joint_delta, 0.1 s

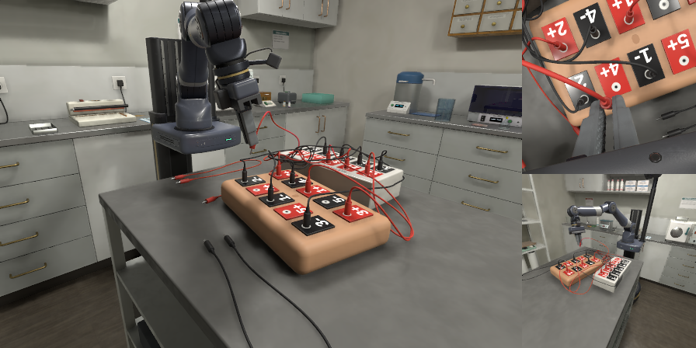R joints 24 65 27 16 89 -97, 678 -212 1030, 10 26 -96, 95 -30 2, 11. Torso joints 549. Base. Camera 1148 -602 1170, -70 63 -34, 66 75 2

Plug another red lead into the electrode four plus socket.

R527555486592486465490 B500500500
